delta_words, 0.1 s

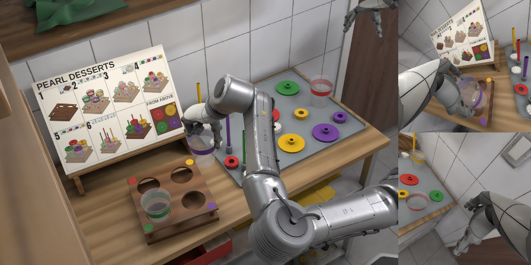R 533 865 1420, 0 100 0, -80 0 60, 104, tips 9 -10 133, 25 112 135, 6 113 135, -11 113 131. L -57 835 876, 0 100 0, 87 0 -50, 54, tips 11 -3 134, 17 -97 136, 7 -49 67, -11 -46 60. Base. Camera 1112, -5 68 73, 100 8 0

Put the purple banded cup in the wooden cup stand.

R right 0r500500500 L left 23 down 26 near 23 ccw 10 close 15t499489500i500511501m500500500r500501501 B500500500
